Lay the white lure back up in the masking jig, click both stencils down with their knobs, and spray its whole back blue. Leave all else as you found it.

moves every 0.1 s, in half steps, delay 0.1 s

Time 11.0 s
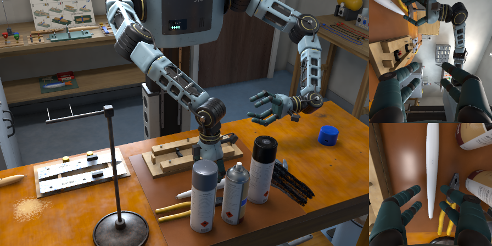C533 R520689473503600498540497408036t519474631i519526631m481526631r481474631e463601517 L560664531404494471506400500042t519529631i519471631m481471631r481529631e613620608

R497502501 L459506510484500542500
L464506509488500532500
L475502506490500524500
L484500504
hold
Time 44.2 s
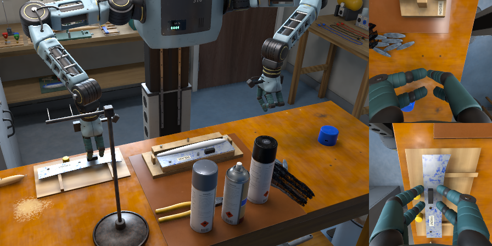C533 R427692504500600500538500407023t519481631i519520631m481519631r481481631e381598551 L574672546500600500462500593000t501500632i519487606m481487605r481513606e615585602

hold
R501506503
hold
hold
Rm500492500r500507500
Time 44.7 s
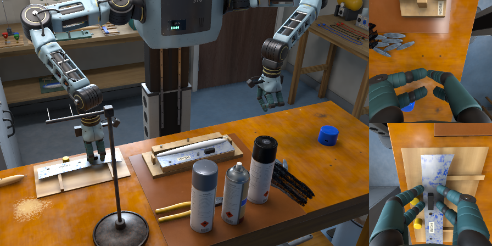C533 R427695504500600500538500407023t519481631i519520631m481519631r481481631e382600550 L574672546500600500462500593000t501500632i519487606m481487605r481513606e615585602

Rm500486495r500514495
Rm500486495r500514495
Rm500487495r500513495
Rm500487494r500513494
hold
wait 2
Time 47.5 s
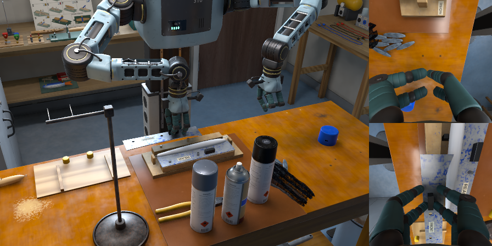C533 R497681523499600495538496407023t519481631i519519631m481512630r481489629e419620522 L574672546500600500462500593000t501500632i519487606m481487605r481513606e616585602

R607506536e611520490
R583516529e587516498
R550520518
R523520509
R505514503
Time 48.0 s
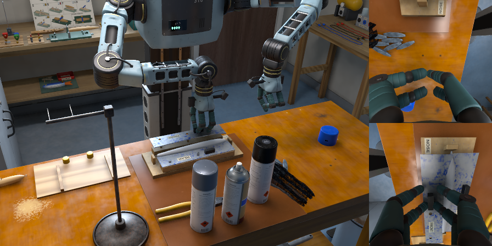C533 R517683529499600494537495407023t519481631i519519631m481512630r481489629e441624520 L574672546500600500462500593000t501500632i519487606m481487605r481513606e616585602

hold
hold
hold
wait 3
R496498500
hold
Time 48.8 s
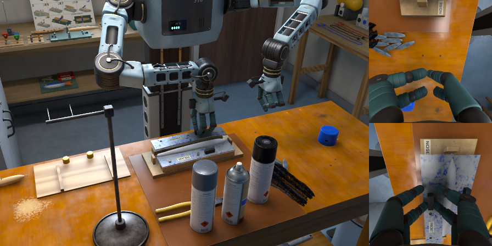C533 R517685529500600494538494408023t519481631i519519631m481512630r481489629e442625521 L574672546500600500462500593000t501500632i519487606m481487605r481513606e616585602

hold
hold
R499500502
R499502502498500499500
R499506502
R499508502
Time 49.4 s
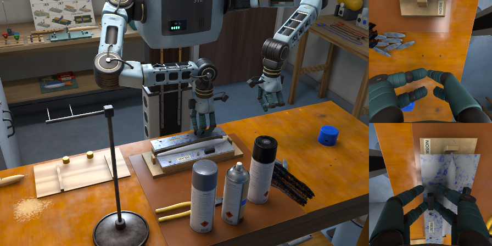C533 R517685529500600494538494408023t519481631i519519631m481512630r481489629e441625521 L574672546500600500462500593000t501500632i519487606m481487605r481513606e616585602

R499510502
R499510502
R500510500
R498508499
R498506499
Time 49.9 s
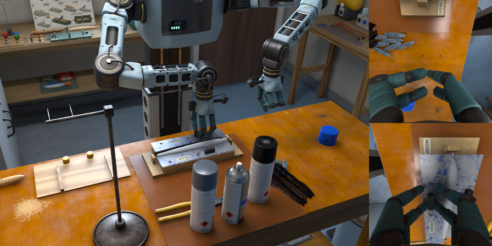C533 R517687529500600493538494408023t519481631i519519631m481512630r481489629e442626521 L574672546500600500462500593000t501500632i519487606m481487605r481513606e616585602

R496504502
R497502505
R498502503
R497504501
R497508501
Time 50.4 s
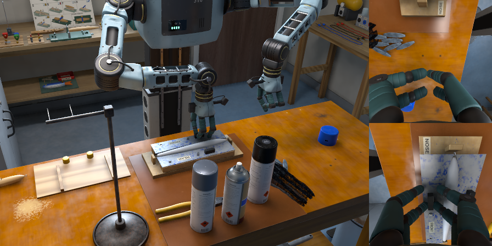C533 R517688529500600493538494408023t519481631i519519631m481512630r481489629e441627521 L574672546500600500462500593000t501500632i519487606m481487605r481513606e616585602

R497510501
hold
hold
hold
Rm500490496r500509496
Rm500497499r500503499
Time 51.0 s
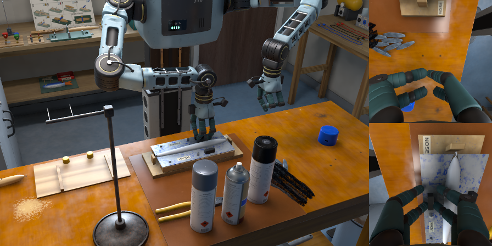C533 R517690529500600493538494408023t519480631i519519631m481513630r481488629e441627522 L574672546500600500462500593000t501500632i519487606m481487605r481513606e616585602

Rt500499500i500501500m500501500r500499500
Rt500497500i500503500m500502500r500498500
Rm500502500r500498500
Rt500499500
hold
R499488502
R497476501i500501500
R493456500i500499500m500501500r500498500
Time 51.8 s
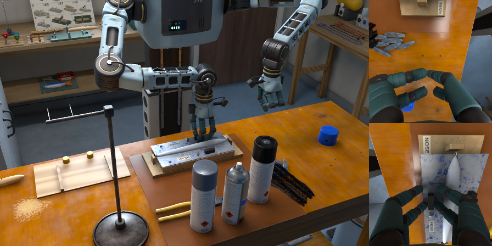C533 R517689529500600493538494408027t519478631i519522631m481515630r481486629e441627522 L574672546500600500462500593000t501500632i519487606m481487605r481513606e616585602

R480444498m500504500r500496501
R451448492t500501500m500505501r500495501
R420464485r500495501
R390486478503500499500e391470507
R370500476r500498501
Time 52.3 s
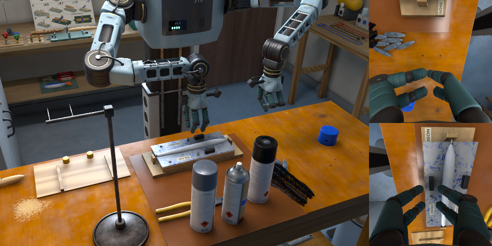C533 R508680527501600493538493408026t519479631i519521631m481519631r481481630e434623520 L574672546500600500462500593000t501500632i519487606m481487605r481513606e616585602

R360506472503500502500m500501500
R357508475503500502500
R358508473
R358508473503500502500
R358508473
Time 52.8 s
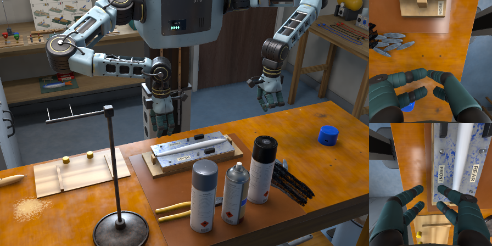C533 R479681521501600495538495407025t519479631i519521631m481520631r481480631e406616528 L574672546500600500462500593000t501500632i519487606m481487605r481513606e616585602

R358508473
R359508474503500502500
R360508472
R360508472
R360506472502500501500
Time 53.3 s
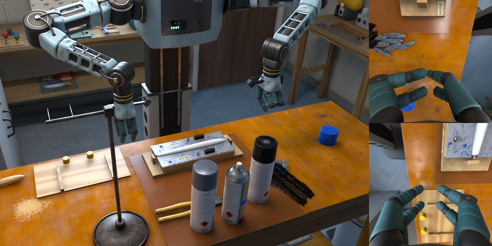C533 R449683515501600497538497407025t519479631i519521631m481520631r481480631e385602545 L574672546500600500462500593000t501500632i519487606m481487605r481513606e616585602

R359508474
R364510475502500501500
R382520479e483478541
R410530483502498501500
R445534490
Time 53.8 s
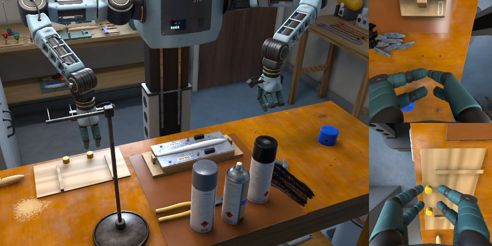C533 R421686510501600499538499407025t519479631i519521631m481520631r481480631e378592559 L574672546500600500462500593000t501500632i519487606m481487605r481513606e615585602

R472532497502500501500
R490520501
R499510502
hold
hold
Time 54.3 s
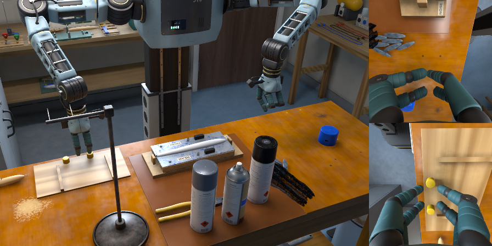C533 R416691509501600500538500408025t519479631i519521631m481520631r481480631e378592559 L574672546500600500462500593000t501500632i519487606m481487605r481513606e615584602

hold
hold
hold
R503498502
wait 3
R501504503t500497500i500503500m500503500r500497500
R501512503
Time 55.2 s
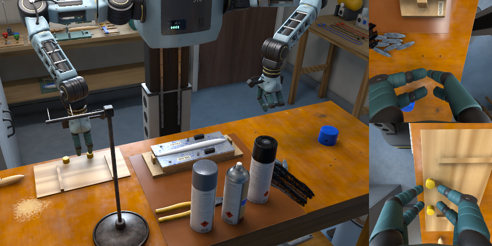C533 R416691509500600500538500408025t519479631i519521631m481520631r481480631e378593559 L574672546500600500462500593000t501500632i519487606m481487605r481513606e615584602

R502524504i500502500m500503500r500497500
R501530503
R501530503499500502500
R502524501
hold
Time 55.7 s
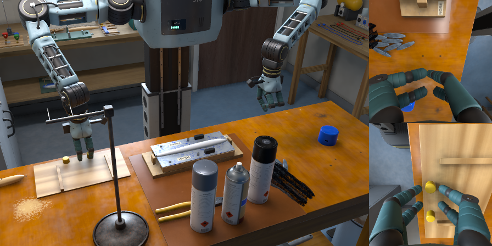C533 R417697509500600500538500408031t519477631i519523631m481523631r481477631e379595557 L574672546500600500462500593000t501500632i519487606m481487605r481513606e615584602

hold
R502500504500500500500
hold
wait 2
Rt500506500i500495500m500495500r500505500
hold
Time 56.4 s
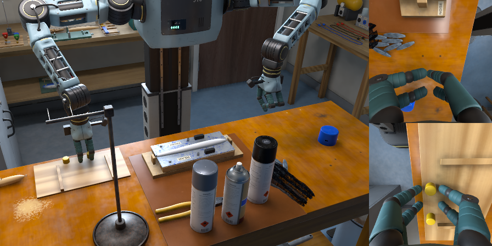C533 R417698509500600500538500408031t519477631i519523631m481523631r481477631e379595556 L574672546500600500462500593000t501500632i519487606m481487605r481513606e615584602

Rt500506500i500495500r500505500
Rt500505500i500494500m500495500r500505500
Rm500495500r500505500
Rt500503499i500495499m500496499r500504499
Rt500506497i500491496m500493497r500508497
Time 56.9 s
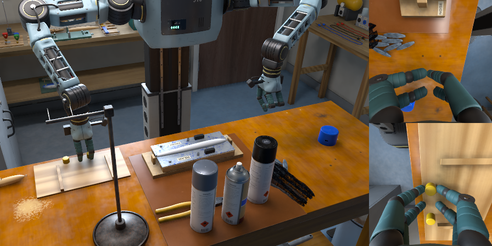C533 R417698509500600500538500408019t519483632i519518632m481517631r481483631e379595556 L574672546500600500462500593000t501500632i519487606m481487605r481513606e615584602

Ri500490496m500493497
R499492502t500508497i500488495m500493497r500508497
R499482502i500489496m500495499
R502462501r500503499
R503440502m500499500
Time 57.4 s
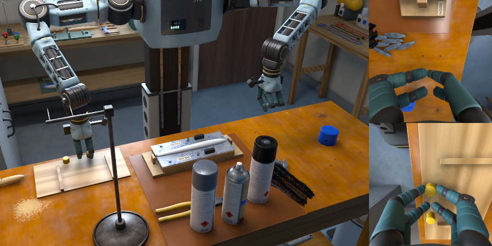C533 R417697509500600500538500408016t519484631i519517631m481509628r481492628e379595556 L574672546500600500462500593000t501500632i519487606m481487605r481513606e615584602

R518432501
R541436501
R571452498
R599472494
R619486492
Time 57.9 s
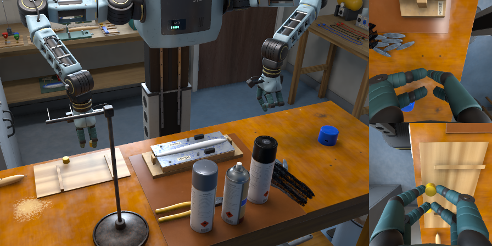C533 R422685509500600500538500407016t519484631i519517631m481508628r481493628e378592559 L574672546500600500462500593000t501500632i519487606m481487605r481513606e615584602

R629492491
R632494493
R631494495
R633494496
R631494495
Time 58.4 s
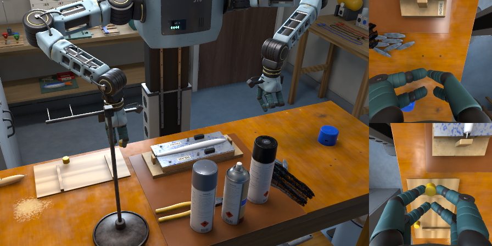C533 R449683506499600500538500408016t519484631i519517631m481508628r481493628e387603543 L574672546500600500462500593000t501500632i519487606m481487605r481513606e615584602

R632494493
R631494495
R631494495e603538436
R631492495e609530442
R630492494e614524449
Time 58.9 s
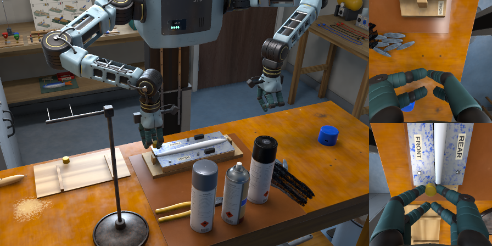C533 R477682504499600500538501408016t519484631i519517631m481508628r481493628e405614527 L574672546500600500462500593000t501500632i519487606m481487605r481513606e615584602

R630494494e618522459
R620500495e612516469
R603506496499500497500e597516481
R573512499
R540516499
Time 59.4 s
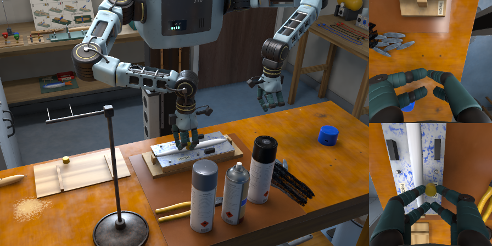C533 R503682502499600500538501407016t519484631i519517631m481508628r481493628e429618519 L574672546500600500462500593000t501500632i519487606m481487605r481513606e616585602

R516514500
hold
hold
hold
hold
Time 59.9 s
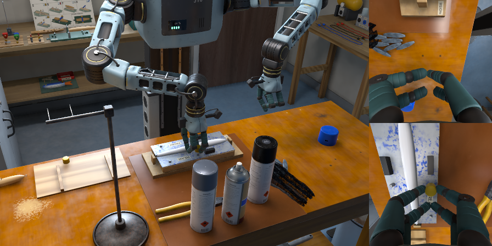C533 R509684502500600500538500407016t519484631i519517631m481508628r481493628e435620519 L574672546500600500462500593000t501500632i519487606m481487605r481513606e616585602

R499500502
hold
R496500502
hold
R496500502
R497500501
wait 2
R499500502
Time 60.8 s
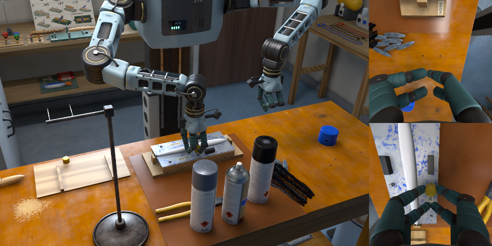C533 R509685502500600500538500407016t519484631i519517631m481508628r481493628e434620519 L574672546500600500462500593000t501500632i519487606m481487605r481513606e616585602

R501502503
R501506503
R501508503
R499510502
R499510502
R499512502
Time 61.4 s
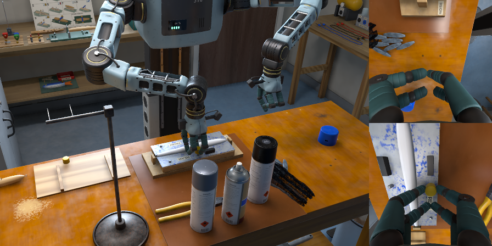C533 R509686502500600500538500407016t519484631i519517631m481508628r481493628e435620519 L574672546500600500462500593000t501500632i519487606m481487605r481513606e616585602

R499512502
R499510502
R499508502
R499506502
hold
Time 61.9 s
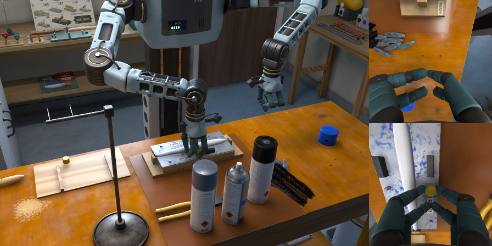C533 R509689502500600500538500407016t519484631i519517631m481508628r481493628e435621519 L574672546500600500462500593000t501500632i519487606m481487605r481513606e616585602

hold
hold
Rt500503499i500494498
Rt500499500i500499500r500501500
Rt500498500i500502500m500502500r500498500
Rt500496500i500504500m500505500r500495500
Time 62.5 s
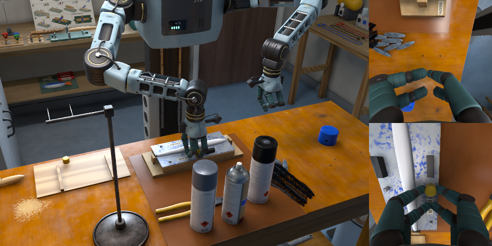C533 R509689502500600500538500407018t519483631i519518631m481508628r481493628e435622519 L574672546500600500462500593000t501500632i519487606m481487605r481513606e616585602

Rt500495500i500506500m500509501r500490501
Rt500495500m500510502r500489502
Rt500498500i500502500m500509502r500491502
Rm500506502r500494502
R499494502i500499500r500496502
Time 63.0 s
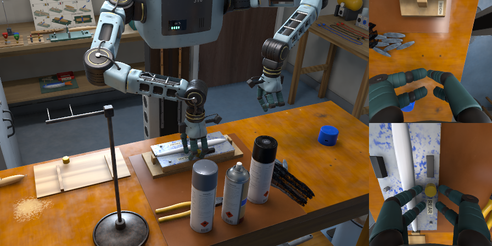C533 R509689502500600500538500407029t519478631i519523631m481519630r481482630e435622519 L574672546500600500462500593000t501500632i519487606m481487605r481513606e616585602

R497482501m500503501r500497501
R495466501
R490448501
R468444502500504500500
R438456503500508500500
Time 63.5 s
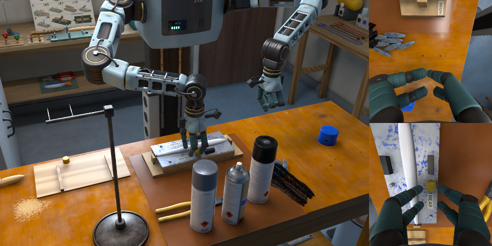C533 R508683502500600500538500407028t519478631i519522631m481522631r481478631e434620519 L574672546500600500462500593000t501500632i519487606m481487605r481513606e616585602

R406476502502512501500
R380492503502514501500e397480525
R366502502502516501500e386474534
R361506503500516500500
R358508504500516500500
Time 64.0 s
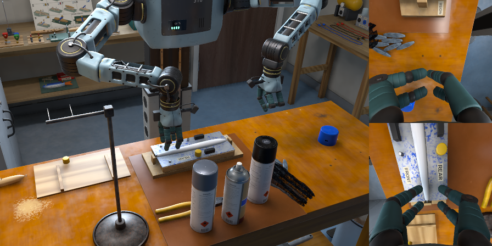C533 R487679502501600500529500404028t519478631i519522631m481522631r481478631e416615522 L574672546500600500462500593000t501500632i519487606m481487605r481513606e616585602

R358508504501516503500
R358510504501516503500
R360510505501516503500
R360508505502516501500
R358508504502516501500
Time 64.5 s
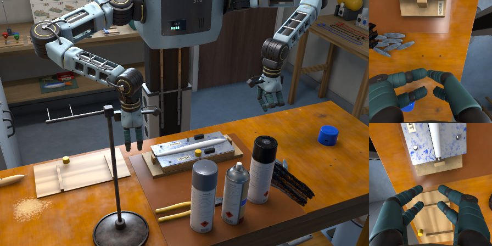C533 R457681503500600500518500402028t519478631i519522631m481522631r481478631e393608536 L574672546500600500462500593000t501500632i519487606m481487605r481513606e616585602

R361508503500518500500
R359508502499518502500
R361508503499516502500
R361506503499516502500
R361508503501516503500
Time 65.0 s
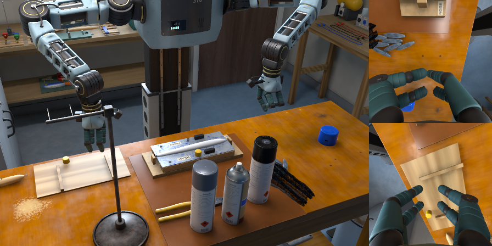C533 R427683503500600500506500400028t519478631i519522631m481522631r481478631e380596553 L574672546500600500462500593000t501500632i519487606m481487605r481513606e616585602

R361508503502516501500
R374514504500516500500
R397524504499516502500
R428532504499514502500
R461534502499510502500
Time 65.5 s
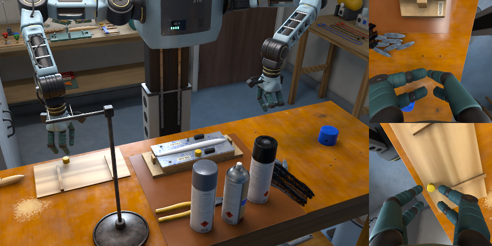C533 R401687503501600500494500400028t519478631i519522631m481522631r481478631e377589562 L574672546500600500462500593000t501500632i519487606m481487605r481513606e616585602

R485526502
hold
hold
R501500503
hold
hold
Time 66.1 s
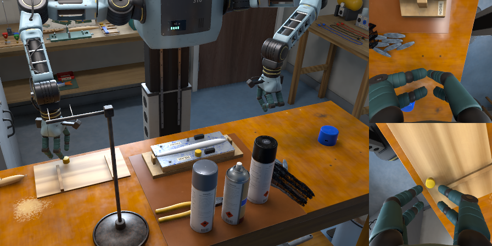C533 R397691503500600500490500400028t519478631i519522631m481522631r481478631e377590561 L574672546500600500462500593000t501500632i519487606m481487605r481513606e615585602

hold
hold
R503496502
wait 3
R502504501500502500500t500498500i500501500m500502500r500498500
R503512502
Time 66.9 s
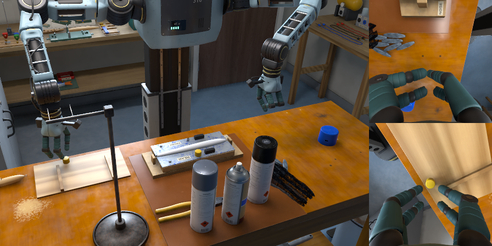C533 R397691503500600500490500400028t519478631i519522631m481522631r481478631e377590561 L574672546500600500462500593000t501500632i519487606m481487605r481513606e615585602

R503524502
R502532504
R502530504
R502524504
hold
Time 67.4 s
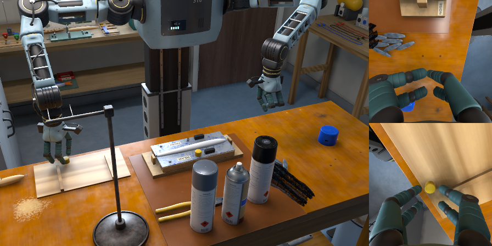C533 R398697503500600500490500401031t519476631i519523631m481524631r481476631e378592559 L574672546500600500462500593000t501500632i519487606m481487605r481513606e616585602

hold
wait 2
Rt500504500i500495500m500495500r500505500
hold
Rt500504500i500495500
Rt500504500i500495500m500495500r500505500
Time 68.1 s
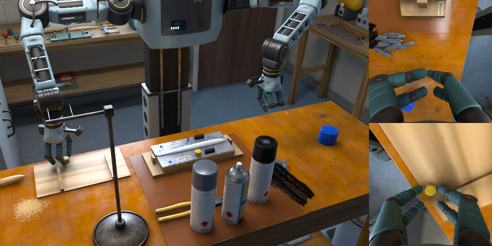C533 R398698503500600500490500401025t519479631i519520631m481521631r481479631e378593558 L574672546500600500462500593000t501500632i519487606m481487605r481513606e616585602

Rt500504500i500496500m500495500r500505500
Rt500504500
Rt500501499i500496498m500498499r500502499
Rt500504498i500491496m500494497r500506497
Rt500505498i500489496m500493497r500507497
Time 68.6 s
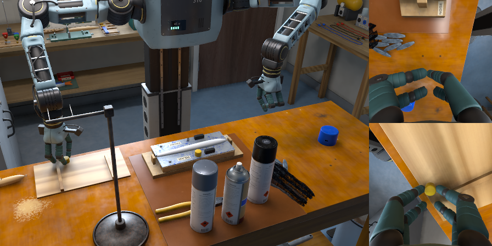C533 R398698503500600500490500401019t519482631i519517632m481515631r481485631e378593558 L574672546500600500462500593000t501500632i519487606m481487605r481513606e615585602

Rt500506498m500493497r500507497
R501492503m500496499r500504499
R501480503t500506498
R503458502
R507436504e491482527
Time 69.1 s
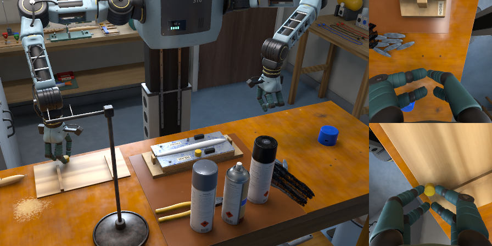C533 R398697503500600500490500401017t519482630i519516631m481508628r481492628e378592559 L574672546500600500462500593000t501500632i519487606m481487605r481513606e615585602

R525428508e491484530
R556438515
R590458521
R616476525
R631488530
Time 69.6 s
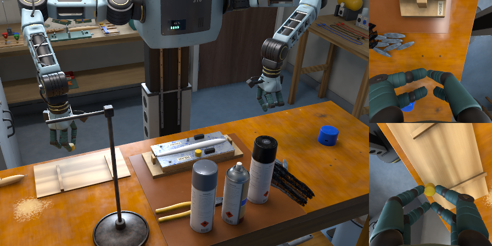C533 R406685505500600500490500401017t519482630i519516631m481508628r481492628e377589563 L574672546500600500462500593000t501500632i519487606m481487605r481513606e615585602

R639494532
R641494533
R641494533
R641494533
R641494533
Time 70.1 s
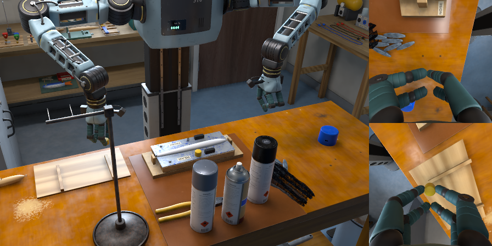C533 R435683511499600500490500401017t519482630i519516631m481508628r481492628e380596554 L574672546500600500462500593000t501500632i519487606m481487605r481513606e615585602

R641494533
R641494533e575564417
R641496533e587562417
R641496533
R639494532
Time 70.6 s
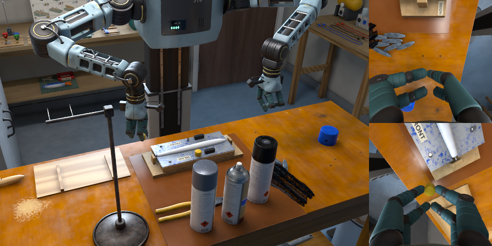C533 R465682517500600500490500401017t519482630i519516631m481508628r481492628e393609536 L574672546500600500462500593000t501500632i519487606m481487605r481513606e615585602

R641494533
R630498531
R615504529
R584512522
R552516515
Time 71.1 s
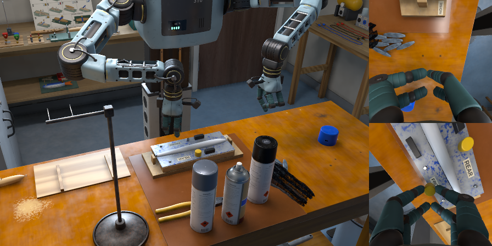C533 R493682523499600500490500401017t519482630i519516631m481508628r481492628e417621524 L574672546500600500462500593000t501500632i519487606m481487605r481513606e616585602

R524514507
hold
hold
hold
R499500502
